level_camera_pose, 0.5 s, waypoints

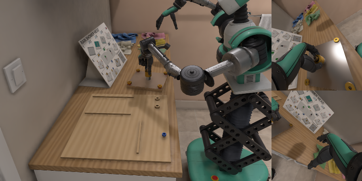R 191 385 1501, 0 100 0, -100 0 10, 96, tips 15 -12 123, 21 106 124, 4 106 125, -13 107 122, -28 104 102. L 57 553 1209, 0 100 -1, 6 -1 -100, 30, tips 18 -25 124, 24 -70 125, 6 -71 125, -9 -40 61, -21 -40 55. Base. Camera 625, -1 49 87, 100 3 0
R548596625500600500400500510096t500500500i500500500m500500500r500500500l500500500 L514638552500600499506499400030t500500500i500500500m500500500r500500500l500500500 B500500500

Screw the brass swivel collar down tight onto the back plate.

L514638553500600500546500411037t500504500i501496500m500497500r500500501l500500501
